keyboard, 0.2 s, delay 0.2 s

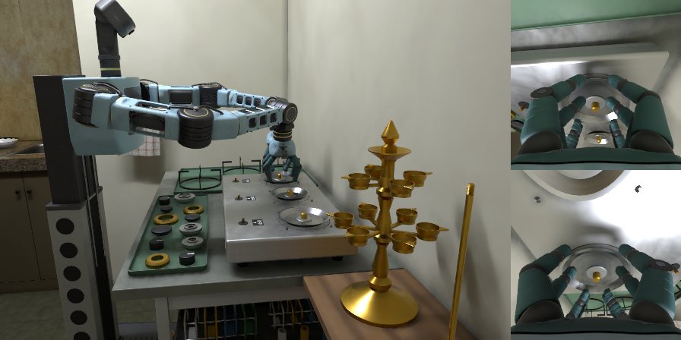R 81 331 1201, -1 98 21, -100 0 -2, 65, tips 19 -42 131, 19 39 131, -19 38 131, -19 -39 131. L 78 331 1313, 1 98 -20, 100 0 2, 29, tips 19 24 130, 19 -22 130, -19 -23 130, -19 23 130. Base. Camera 1302, 0 25 97, 100 2 0

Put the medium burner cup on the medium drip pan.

R> a2 r1 s2 x2 L> a2 r1 z11
